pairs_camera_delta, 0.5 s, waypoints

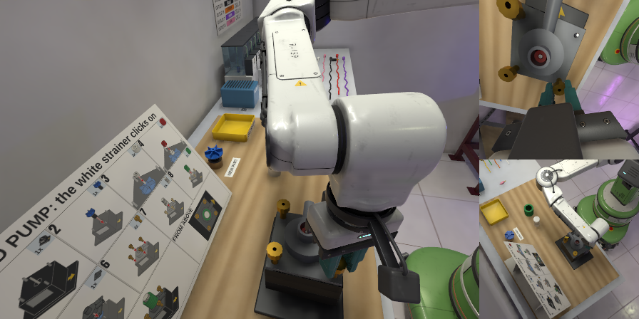R 146 153 354, 10 77 63, 97 -21 11, 23. Base. Camera 494, -10 -77 -63

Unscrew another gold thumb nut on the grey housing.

position x=-1 y=+0 z=+1 rotation rx=-6.3 ry=-49.8 rz=-40.7 grip=-11 | base forward=+0 left=+0 turn_left=+0.0
